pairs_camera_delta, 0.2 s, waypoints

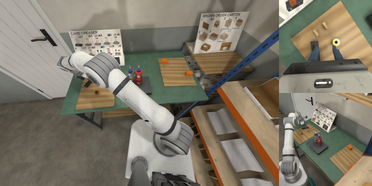R -382 -117 749, 17 22 96, 91 35 -24, 47. Base. Camera 646, 0 -53 -85

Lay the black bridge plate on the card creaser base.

position x=-31 y=+7 z=+19 rotation rx=-0.5 ry=-1.3 rz=-0.5 | base forward=+0 left=+0 turn_left=+0.0
